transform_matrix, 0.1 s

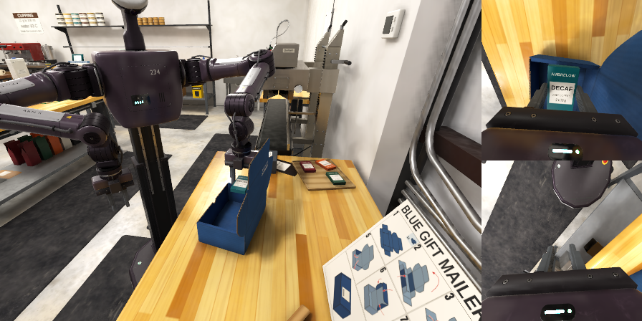R 317 -202 94, 0 0 -100, 0 100 0, 30. L 481 189 132, 0 1 -100, 79 61 0, 54. Base. Camera 1077 -217 596, -74 50 -46, 56 83 0
right matrix: -1.000 0.002 0.002 0.317 0.002 1.000 0.004 -0.202 -0.002 0.004 -1.000 0.094; gripper: 0.030
left matrix: -0.609 0.793 -0.003 0.481 0.793 0.609 0.006 0.189 0.006 0.001 -1.000 0.132; gripper: 0.054
base: 0.000 0.000 0.000

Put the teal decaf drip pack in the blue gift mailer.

right matrix: -1.000 0.000 0.001 0.317 0.000 1.000 0.003 -0.202 -0.001 0.003 -1.000 0.094
left matrix: -0.595 0.803 0.001 0.516 0.803 0.595 -0.002 0.141 -0.002 -0.001 -1.000 0.131; gripper: 0.049
